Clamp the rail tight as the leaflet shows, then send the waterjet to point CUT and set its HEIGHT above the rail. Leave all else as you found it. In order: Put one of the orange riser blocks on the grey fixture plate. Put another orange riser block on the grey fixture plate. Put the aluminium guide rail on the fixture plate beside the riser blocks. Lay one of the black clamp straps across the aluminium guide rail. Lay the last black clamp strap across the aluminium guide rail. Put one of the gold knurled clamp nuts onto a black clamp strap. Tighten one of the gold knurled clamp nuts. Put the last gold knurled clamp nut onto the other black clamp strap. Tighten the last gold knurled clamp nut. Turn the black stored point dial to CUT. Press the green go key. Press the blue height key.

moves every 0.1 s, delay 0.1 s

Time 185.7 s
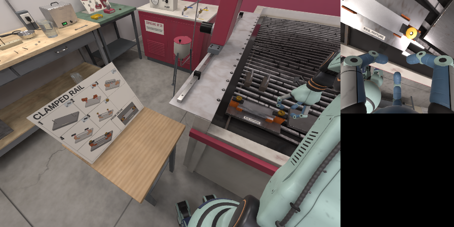C552 R641626350501600501589500455043t500470632i526515632m475515632e584529293 E488552

R486493483499446500500
R485493484499447500500
R485493484499447500500
R485493484499446500500
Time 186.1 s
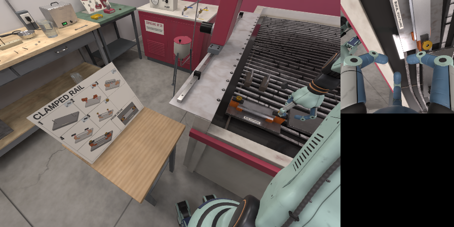C552 R635623343501600500594499533043t500470632i526515632m475515632e578523287 E488552

R486493483499446501500
R486493483499446501500
R486494484500447500500
R485493484500446500500
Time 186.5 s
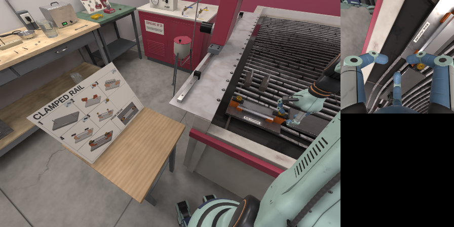C552 R628620336500600500540500591043t500470632i526515632m475515632e572518281 E488552

R485493483499446500500
R486493484499449500500
R487494486500452500500
R490496489500464500500
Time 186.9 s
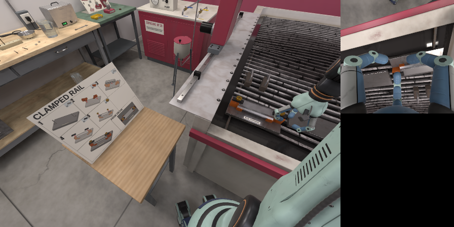C552 R622617328500600500463500593043t500470632i526515632m475515632e566514274 E488552

R494497493499477500500
R497499497499489500500
hold
R500500500
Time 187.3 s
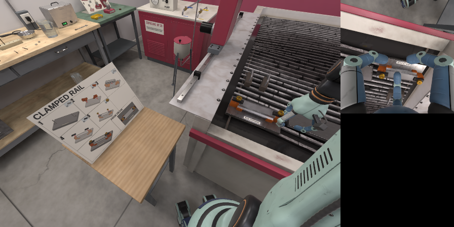C552 R619615325500600500430500572043t500470632i526515632m475515632e563512271 E488552

hold
hold
B498499500
B495498501
B492496501
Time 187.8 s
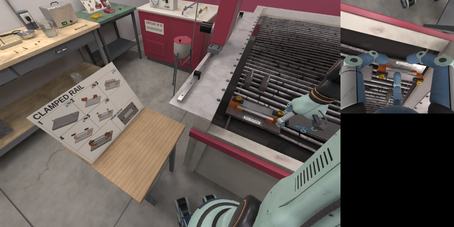C552 R619615325500600500430500572043t500471632i526515632m475515632e563512271 E488552

B489495501
B486494502
B482493502
B479491503
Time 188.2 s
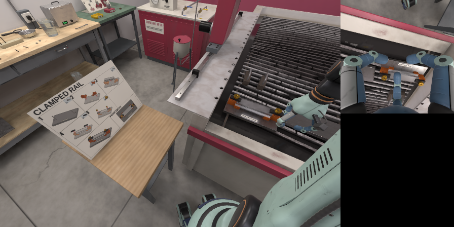C552 R619615325500600500430500572043t500471632i526515632m475515632e562512272 E488552

B476489503
B473488503
B471487504
B468486504
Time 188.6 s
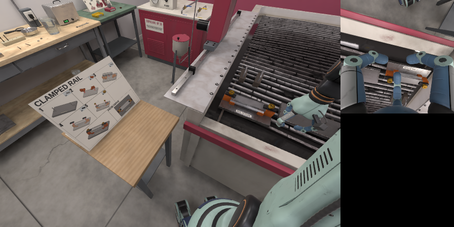C552 R619616325500600500430500572043t500470632i526515632m475515632e562512273 E488552

B465485504
B462483505
B459482506
B457481505
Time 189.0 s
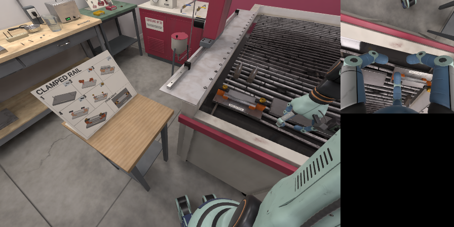C552 R619615325500600500430500572043t500471632i526515632m475515632e562512273 E488552

B454480505
B452479506
B449477507
B447476507
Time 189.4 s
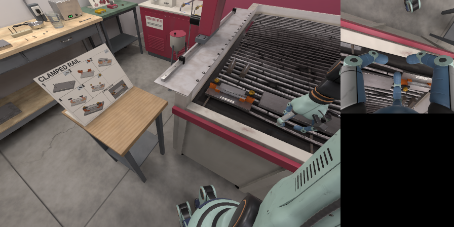C552 R619615325500600500430500572043t500470632i526515632m475515632e561512274 E488552

B445476507
B443475507
B441474507
B439473508
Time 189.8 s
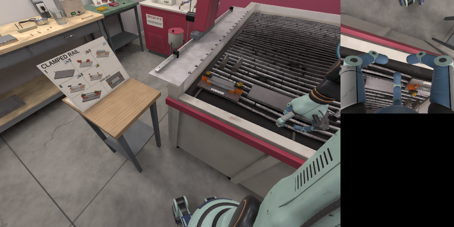C552 R619615325500600500430500572043t500471632i526515632m475515632e561512274 E488552

B438472508
B437472508
B435471508
B434471508
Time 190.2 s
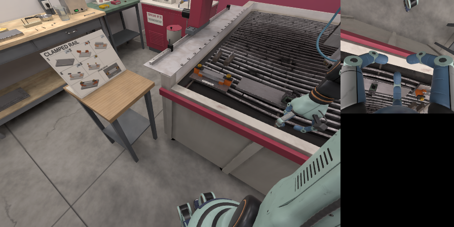C552 R619615325500600500430500572043t500471632i526515632m475515632e561512274 E488552

B434471508
B433470509
B431469509
B431470509
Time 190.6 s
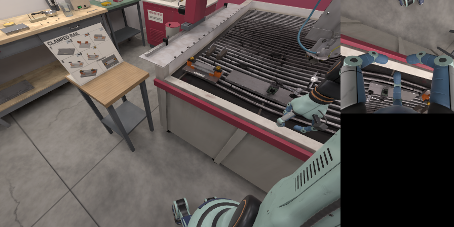C552 R619615325500600500430500572043t500471632i526515632m475515632e561512274 E488552

B430469509
B431469509
B430469508
B430469508
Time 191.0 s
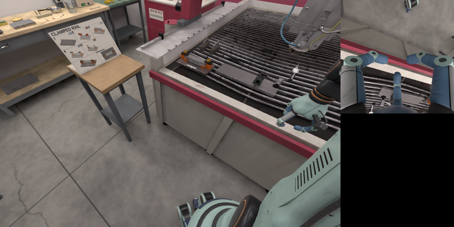C552 R619615325500600500430500572043t500470632i526515632m475515632e561512275 E488552

B430469509
B431469509
B431469509
B431470509
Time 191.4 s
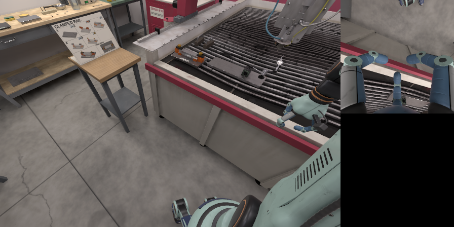C552 R619615325500600500430500572043t500471632i526515632m475515632e561512275 E488552

B432470509
B434471508
B435471508
B436471508
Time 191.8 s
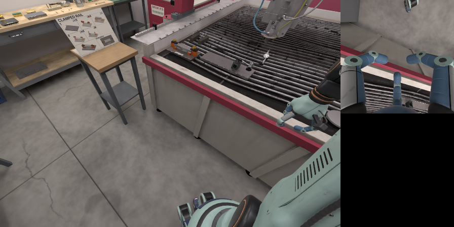C552 R619615325500600500430500572043t500470632i526515632m475515632e561512275 E488552

B437472508
B438473508
B441474507
B442474507
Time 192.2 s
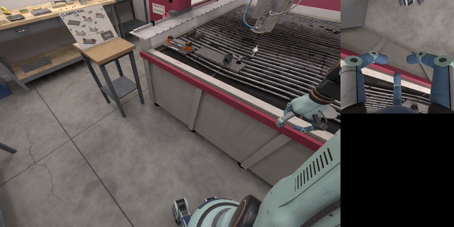C552 R619615325500600500430500572043t500470632i526515632m475515632e561512275 E488552

B444475507
B446476507
B448477507
B450478506
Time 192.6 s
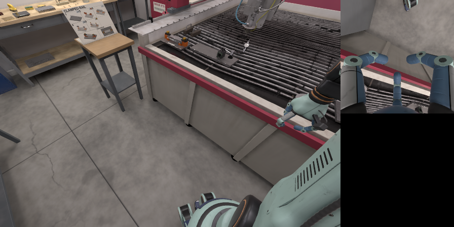C552 R619615325500600500430500572043t500470632i526515632m475515632e561512274 E488552

B452479506
B455480506
B457481506
B460482505
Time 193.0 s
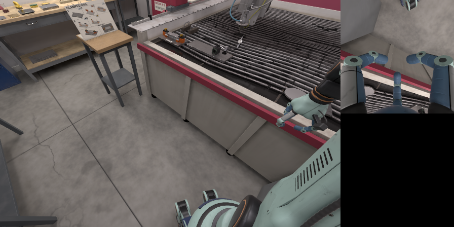C552 R619615325500600500430500572043t500470632i526515632m475515632e563512272 E488552

B463484504
B465485504
B468486504
B471487504
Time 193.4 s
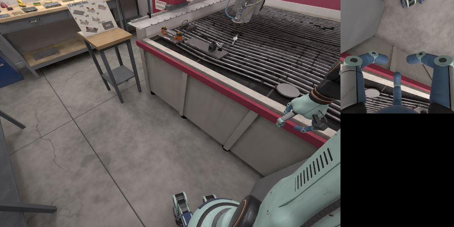C552 R619615325500600500430500572043t500470632i526515632m475515632e562512273 E488552

B475489503
B477490503
B480491503
B483493502
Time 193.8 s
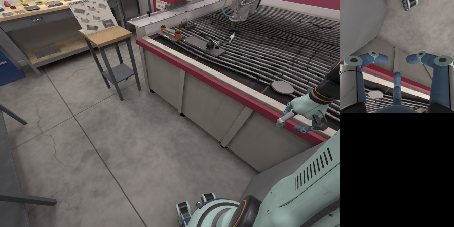C552 R619615325500600500430500572043t500470632i526515632m475515632e562512272 E488552

B487495501
B490496501
B494497501
B497498501
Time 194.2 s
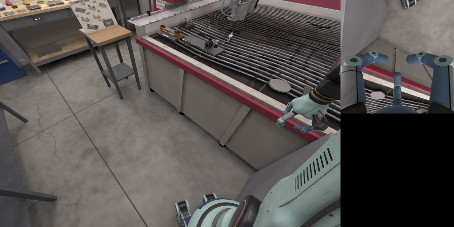C552 R619615325500600500430500572043t500471632i526515632m475515632e563512272 E488552

B497498498
B494495491
B488490481
B481484471
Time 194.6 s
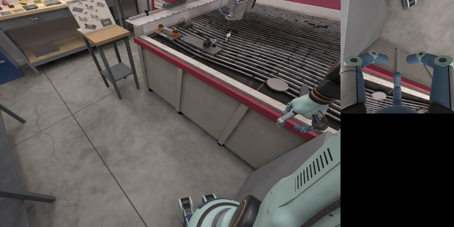C552 R619615325500600500430501572043t500471632i526515632m475515632e563512271 E488552

B475479463
B471475455
B466472448
B463469443
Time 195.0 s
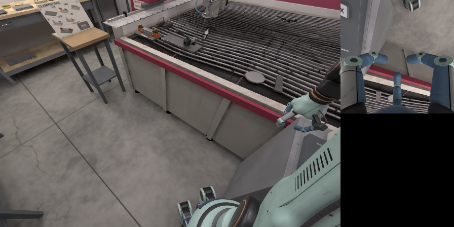C552 R619616325500600500430500572043t500471632i526515632m475515632e563512271 E488552

B460467439
B459467438
B459467438
B459467438
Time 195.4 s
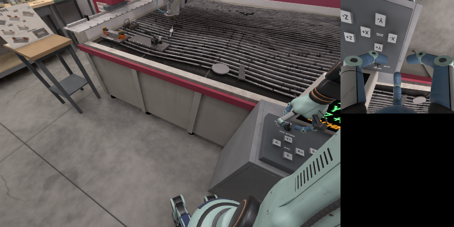C552 R619616325500600500430500572043t500471632i526515632m475515632e560512273 E488552

B461469441
B465471446
B469474452
B474478459
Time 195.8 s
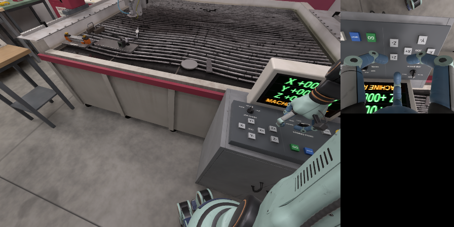C552 R619616325500600500430500572043t500471632i526515632m475515632e563512272 E488552

B479483468
B486487477
B492493487
hold
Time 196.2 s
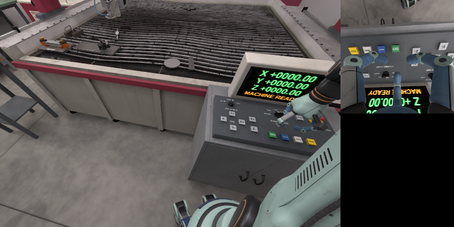C552 R619615325500600500430500572043t500471632i526515632m475515632e562512272 E488552

hold
hold
hold
hold
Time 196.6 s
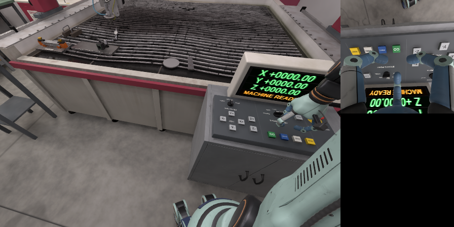C552 R619615325500600500430500572043t500471632i526515632m475515632e563512271 E488552

hold
hold
R503502505t500504500i496498500m504498500
R508505511
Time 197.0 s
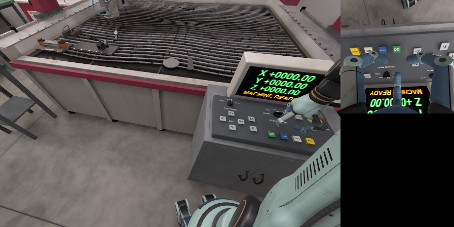C552 R619616325500600500430500572043t500471632i526515632m475515632e563512271 E488552

R514510519500499500500t500501500i499500500m501499500
R520514527500498500500t500505498i495497497m505497497
R523516531500498500500t500501499i498499499m502498499
R524516532t500505497i492495496m508495496
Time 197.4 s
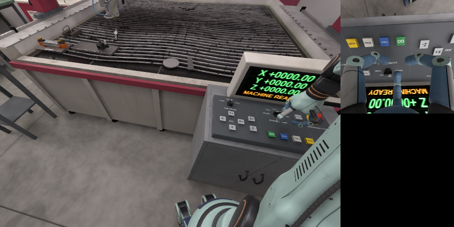C552 R626620335500600499429501571034t500475632i522512631m479512631e569516279 E488552

R524515532501498500500t500498501i502501502m499501502
R523515532t500502500i497498499m504498499
R522515531501499499500t500498502i504502503m496502503
R521515530501498499500
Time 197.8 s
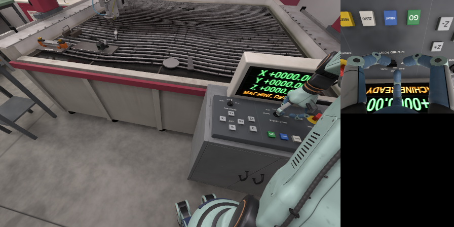C552 R636627348500600499428500569029t500476631i519511631m482511631e580526290 E488552

R516511523m496502502
R510507514i501501501
R505503506
hold
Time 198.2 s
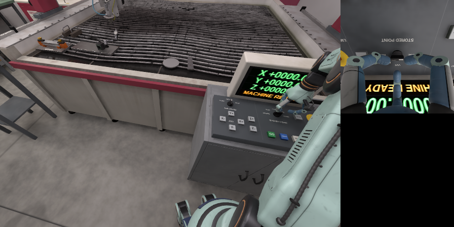C552 R642631357500600499426500568034t500475632i522512633m478512633e587535298 E488552

hold
hold
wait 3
R499500500
hold
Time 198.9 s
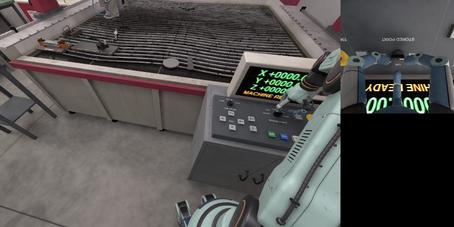C552 R642631357500600500426500568034t500475632i522513633m478512633e587535298 E488552

hold
hold
R500506501
R500513501
R501518501
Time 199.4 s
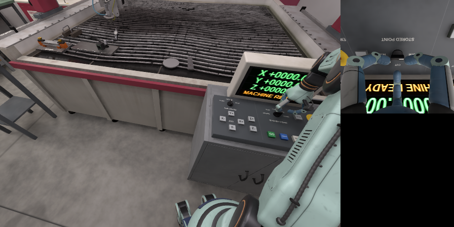C552 R642632357500600500426500568034t500475632i522513633m478512633e587535298 E488552

R501519501
R500517500
R500513500
R500507500
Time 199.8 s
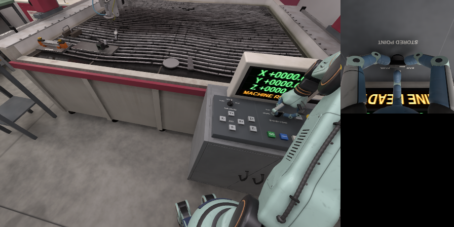C552 R642640357500600500426500568034t500475632i522513633m478512633e589538300 E488552

hold
hold
Rt500507500i495497500m505497500
Rt500502500i498499499m502499499
Rt500503499i495497498m505498498
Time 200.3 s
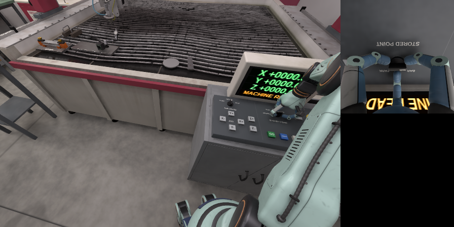C552 R642642358500600500426500568033t500476632i521512633m479512633e589539301 E488552

Rt500503500i496497500m505498500
Rm504498501
Ri497498501m503498501
Rt500503500i496498500m504497500
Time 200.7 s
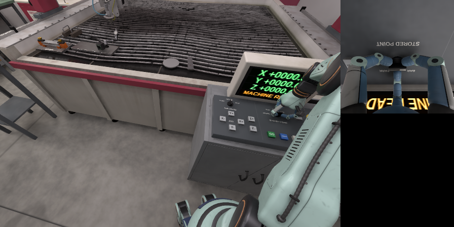C552 R642642358500600500426500568023t500480632i517509632m484510632e589539301 E488552

Rt500504500m503498500
Rt500499500i499500500m501499500
Rt500501498i497498497m503498497
Rt500502497i494497495m506497495
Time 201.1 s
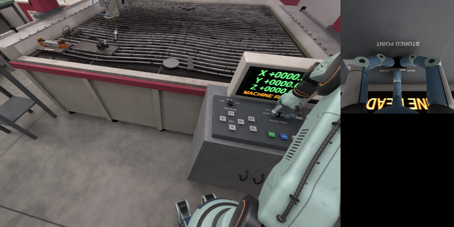C552 R642642358500600500426500568016t500483632i513507633m486508633e589539301 E488552

Rt500503498i495498496m505497496
Rt500501500i497499499m504498498
Rt500501500i497500499m504498497
Ri496499499m505497497
Ri496499498
Rt500503499i495498498m507496496
hold
Ri495499498
R500500500500501501500
